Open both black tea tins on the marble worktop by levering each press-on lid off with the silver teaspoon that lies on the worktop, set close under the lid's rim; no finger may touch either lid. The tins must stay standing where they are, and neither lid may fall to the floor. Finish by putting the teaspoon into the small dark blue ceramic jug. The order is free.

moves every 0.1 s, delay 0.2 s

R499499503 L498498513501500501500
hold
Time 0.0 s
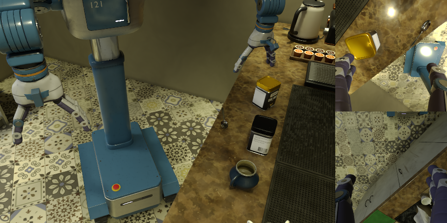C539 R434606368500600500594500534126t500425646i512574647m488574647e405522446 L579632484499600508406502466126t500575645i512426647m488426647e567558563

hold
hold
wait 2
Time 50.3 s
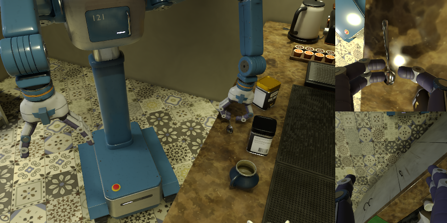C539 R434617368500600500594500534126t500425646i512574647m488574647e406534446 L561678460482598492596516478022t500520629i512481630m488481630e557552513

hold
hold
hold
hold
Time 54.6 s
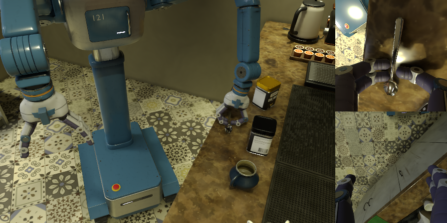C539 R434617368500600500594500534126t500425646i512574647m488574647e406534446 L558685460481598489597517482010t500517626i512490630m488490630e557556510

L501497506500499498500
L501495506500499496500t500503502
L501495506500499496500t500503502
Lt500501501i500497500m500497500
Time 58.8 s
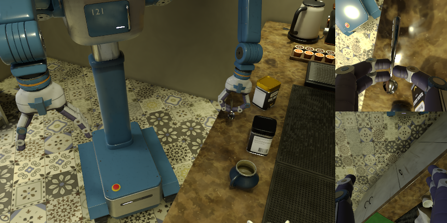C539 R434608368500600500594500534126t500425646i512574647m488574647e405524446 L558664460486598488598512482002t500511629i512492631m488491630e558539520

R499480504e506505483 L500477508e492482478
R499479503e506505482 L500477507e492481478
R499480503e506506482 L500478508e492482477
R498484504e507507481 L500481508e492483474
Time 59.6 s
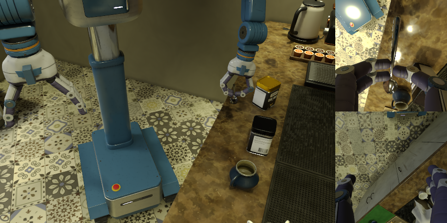C539 R434593368500600500594500534126t500425646i512574647m488574647e405509446 L558649460486598489598512482002t500511629i512492631m488491630e558525518

hold
L507495514501495498500
L515495520503490497500
L522494526504486496500
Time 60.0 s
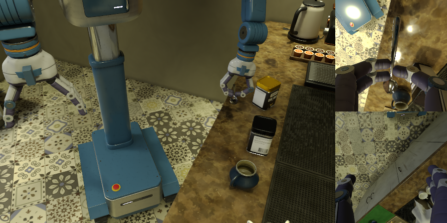C539 R434593367500600500594500534126t500425646i512574647m488574647e405510446 L559649461486598488598512485002t500511629i512492631m488491630e559526520

L526493530504483495500
R499500505 L530493533505480495500
L532494536506478495500
L533495537506478495500
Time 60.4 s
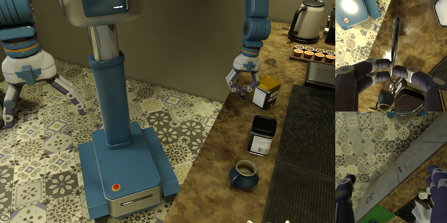C539 R434594368500600500594500534126t500425646i512574647m488574647e405510446 L569648468493599490600508506002t500511629i512492631m488491630e564531535

L534496538506479496500
L534498538506480496500
L533498538506481496500
L529497536505483496500
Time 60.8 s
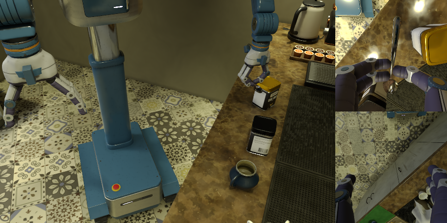C539 R434594368500600500594500534126t500425646i512574647m488574647e405510446 L585648481502600497592499540002t500511629i512492631m488491630e568541551

L523496531504486496500
L512495523503492498500i500503498m500501500
L503494517
hold
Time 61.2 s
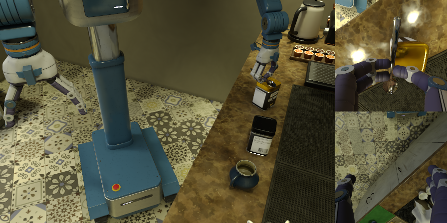C539 R434593368500600500594500534126t500425646i512574647m488574647e405509446 L596649489506600503582493557002t500511629i512492631m488491631e568548557

hold
hold
hold
L496494513
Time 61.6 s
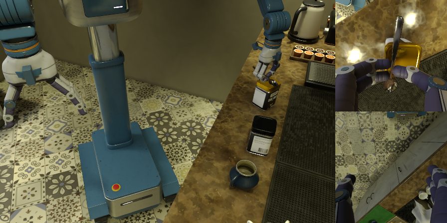C539 R434594368500600500594500534126t500425646i512574647m488574647e405509446 L596649489507600504582492557002t500511629i512492630m488491631e568548557

hold
hold
hold
L498496513500499500500
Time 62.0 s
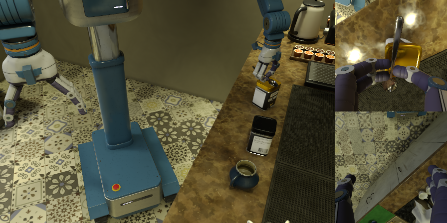C539 R434593368500600500594500534126t500425646i512574647m488574647e405509446 L596649489507600504582492557002t500511629i512492630m488491631e568548557

L498498513500498500500
L499499512500498500500i500501500m500502499
L499500511500498500500
L499502511500497500500
L499501511500497500500
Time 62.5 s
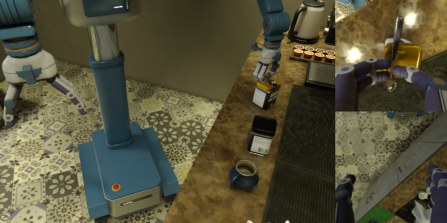C539 R434593368500600500594500534126t500425646i512574647m488574647e405509446 L596651489507600504580492559002t500511629i512492630m488491631e569546555

L498499511
L498496511
hold
hold
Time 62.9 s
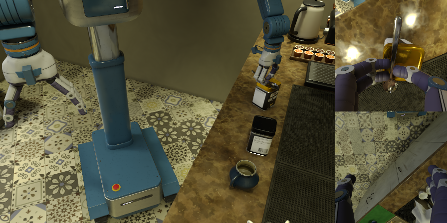C539 R434593368500600500594500534126t500425646i512574647m488574647e405509446 L597653489507600504579492561002t500511629i512492631m488491631e569545552

Lt500499500
Li500501500m500501500
Lt500501500i500499500m500499500
Lt500503500i500497500m500496500
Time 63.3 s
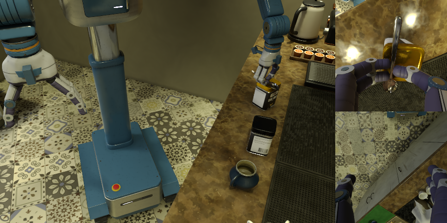C539 R434593368500600500594500534126t500425646i512574647m488574647e405509446 L597653489507600504579492561003t500512630i512492631m488491631e569545552

Lt500505500i500494500m500494500
Lt500512500i500487500m500488500
Lt500508500i500489500m500490500
Li500493500
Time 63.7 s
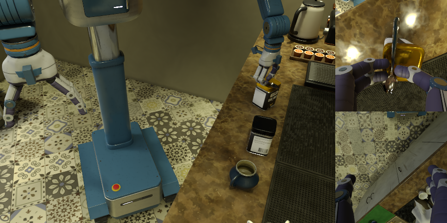C539 R434593368500600500594500534126t500425646i512574647m488574647e405509446 L597653489507600504579492561014t500517630i512486631m488485631e569545552

Lm500498500
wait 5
L497494511
L497491511501500499500
L496487510502500497500
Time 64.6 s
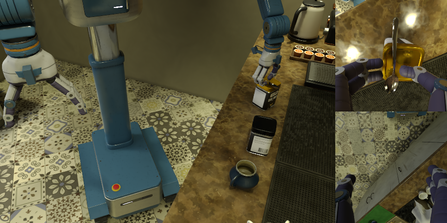C539 R434593368500600500594500534126t500425646i512574647m488574647e405509446 L597653489507600504579492561026t500522630i512479631m488479631e569545552

L495483510503500497500
L494481510504500496500
L495481510504499496500
L495483510503499497500
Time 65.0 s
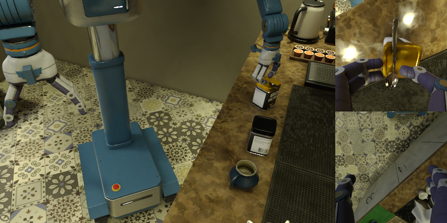C539 R434593368500600500594500534126t500425646i512574647m488574647e405509446 L596649489511599506578487561026t500522630i512479631m488479631e568544554

L497488511502500498500
hold
hold
L498496512
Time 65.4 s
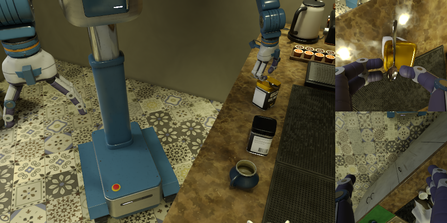C539 R434594368500600500594500534126t500425646i512574647m488574647e405509446 L596645488516598510578481560026t500522630i512479631m488479631e568543554

L497495510501500500500t500505500i500495500m500495500
L491493505504501496500t500513503i500483507m500483507
L485492500509502492500t500518511i500474515m500474515
L484494497514507493500t500529515i500470514m500470514
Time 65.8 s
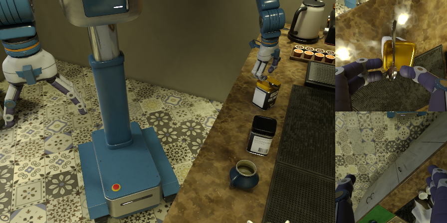C539 R434593368500600500594500534126t500425646i512574647m488574647e405509446 L595644488519598511577478560035t500526630i512475632m488475633e568540550

L486498496519511495500
L491501497523516497500m500489502
L494503498526519499500
L495505498527520500500i500498500
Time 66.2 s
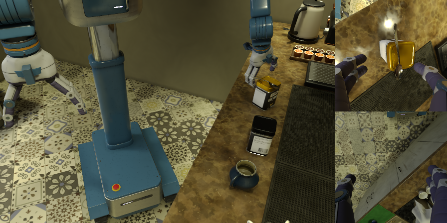C539 R434593367500600500594500534126t500425646i512574647m488574647e405509446 L590644485531590532582458538091t500554646i512446646m488446647e559526519

L494506499528521500500t500502499
L494505499527520500500
L495505499527520500500
L495505500527520500500
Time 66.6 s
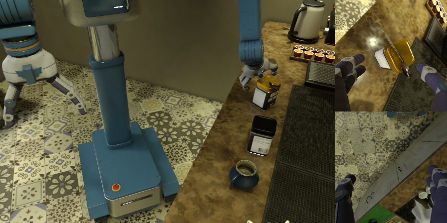C539 R434593367500600500594500534126t500425646i512574647m488574647e405509446 L587647483545570556587453489095t500557645i512444646m488444646e546533493

L495506500528521500500
L496506500527520499500
L495507501527520499500
L495509501527519499500
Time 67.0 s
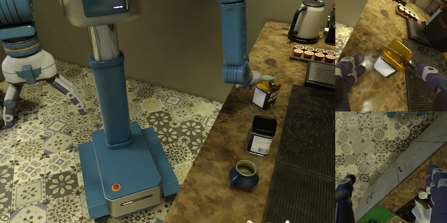C539 R434593368500600500594500534126t500425646i512574647m488574647e405509446 L586650482561548563580464451096t500557645i512444646m488444646e535546479

L496511501525518498500
L498515502522514496500
L499518502517509495500
L500520503511505494500
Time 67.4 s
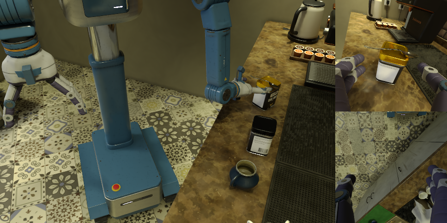C539 R434593368500600500594500534126t500425646i512574647m488574647e405509446 L585655482578521559562488422096t500557645i512444646m488444646e527562473

L501520504507502493500
L501512504
hold
hold
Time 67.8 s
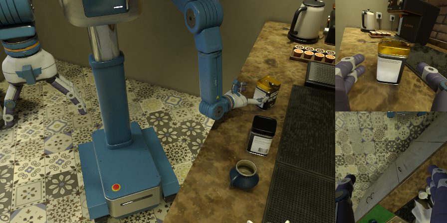C539 R434593368500600500594500534126t500425646i512574647m488574647e405509446 L585662482581510558559491420096t500557645i512444646m488444646e524578474

hold
hold
hold
L500499501
hold
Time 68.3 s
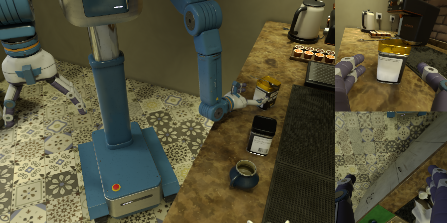C539 R434593368500600500594500534126t500425646i512574647m488574647e405509446 L585662482581510558559491420096t500557645i512444646m488444646e524578474

L500498501
L500498502
hold
hold
L505499506
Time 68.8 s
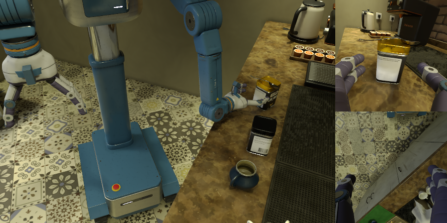C539 R434593368500600500594500534126t500425646i512574647m488574647e405509446 L585662482581510558559491420096t500557645i512444646m488444646e524578474

L511499509
L517498513
L520498516
L521498519500500499500
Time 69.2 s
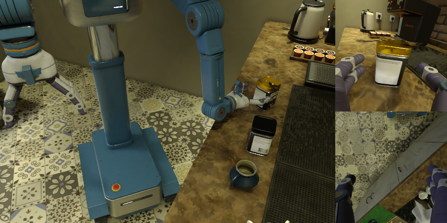C539 R434593368500600500594500534126t500425646i512574647m488574647e405509446 L590662484581510558559491420096t500557645i512444646m488444646e527578476

L522498520
L519498518
L515498515
L511498511
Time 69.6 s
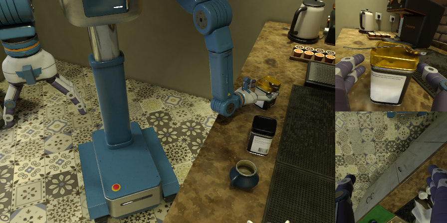C539 R434593368500600500594500534126t500425646i512574647m488574647e405509446 L599663492581510558559490420096t500557645i512444646m488444646e534579480

L508497509
L504495506
L501493503
L500491502
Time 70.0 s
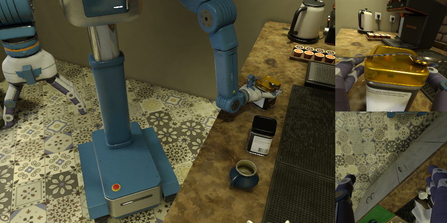C539 R434593368500600500594500534126t500425646i512574647m488574647e405509446 L602662494581510558559490420096t500557645i512444646m488444646e537578482

L499490502
L499490502
L499490503
L500492503
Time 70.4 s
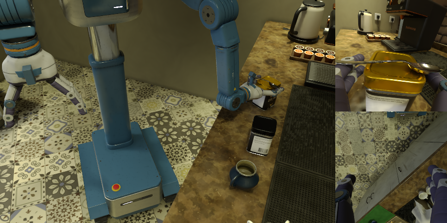C539 R434593368500600500594500534126t500425646i512574647m488574647e405509446 L602659494581510558559490420096t500557645i512444646m488444646e538575481

hold
hold
hold
hold
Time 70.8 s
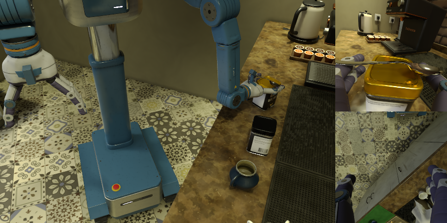C539 R434593368500600500594500534126t500425646i512574647m488574647e405509446 L603657494581510558559490420096t500557645i512444646m488444646e538573482

L497496501
L495494499
L491494496
L489495494
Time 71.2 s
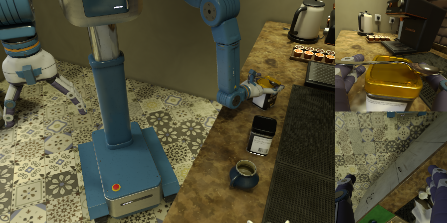C539 R434593368500600500594500534126t500425646i512574647m488574647e405509446 L601656493581510558559490420096t500557645i512444646m488444646e538572481

L487497492500500500500
L485499491
L487502493
L490506495
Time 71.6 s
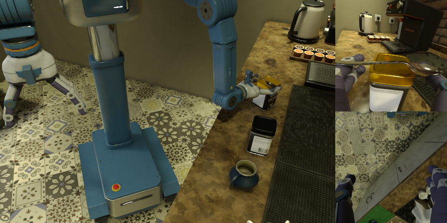C539 R434593368500600500594500534126t500425646i512574647m488574647e405509446 L596656490581510558559491420096t500557645i512444646m488444646e534572478

L495511498
L499515501
L501517503
L502516504
